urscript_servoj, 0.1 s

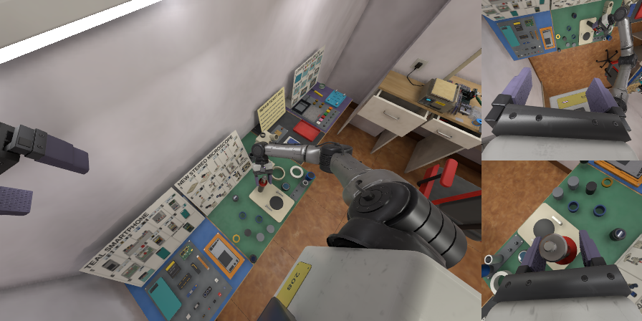R joints 15 47 -43 77 91 -95 50, 307 -336 173, -60 48 -64, 63 78 0, 56. L joints 106 31 -76 97 121 -100 58, 460 83 753, -16 -22 -96, -26 -93 26, 94. Torso joints 604. Base. Camera 203 -47 971, 31 -34 -89, -74 -68 0
servoj([0.2655, 0.8119, -0.7577, 1.3487, 1.5810, -1.6587, 0.8790]) # right
rq_move(102) # right
servoj([1.8500, 0.5355, -1.3236, 1.6948, 2.1075, -1.7474, 1.0149]) # left
rq_move(0) # left
set_torso([0.604])
set_base([0.000, 0.000, 0.0000])

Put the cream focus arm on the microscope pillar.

servoj([0.2790, 0.8080, -0.7578, 1.3250, 1.5807, -1.6689, 0.8648]) # right
